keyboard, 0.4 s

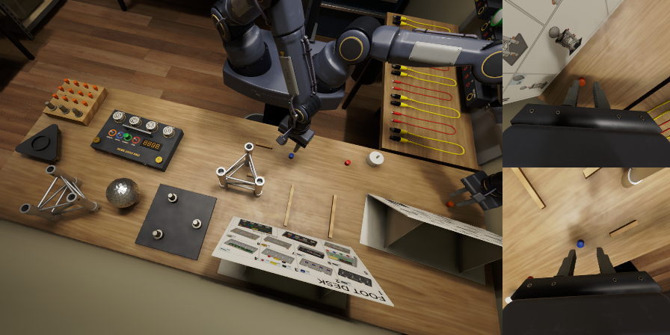R 169 768 426, 0 100 0, -78 -1 62, 39. L 750 788 233, 0 100 0, -36 0 93, 26. Base. Camera 858, 3 92 40, 100 -3 0

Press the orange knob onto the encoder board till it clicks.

R> a1 L> a1 r1 B 0 16 0.0
